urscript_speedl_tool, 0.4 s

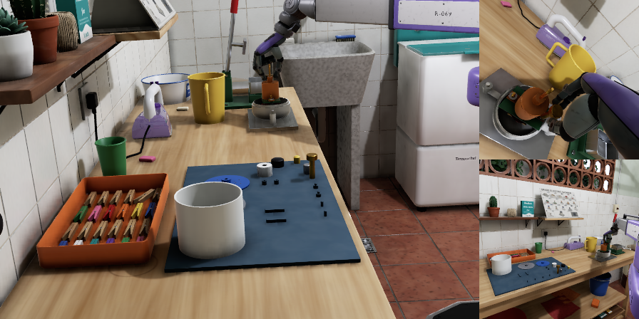R 76 370 1940, 8 100 1, -100 8 1, 23, tips 14 29 122, 24 67 122, 7 67 122, -8 30 74, -17 31 64. Base. Camera 513, -2 32 95, 100 6 0

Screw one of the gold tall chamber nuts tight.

speedl(in_tool([-0.001, 0.000, 0.000, 0.00, -0.06, -0.77]), a=5)
rq_move(207)
set_thumb([0.002, 0.005, 0.000])
set_index([0.000, -0.007, 0.000])
set_middle([0.000, -0.008, 0.000])
set_ring([0.000, 0.002, 0.010])
set_little([-0.003, 0.004, 0.012])
set_base([0.000, 0.000, 0.000])
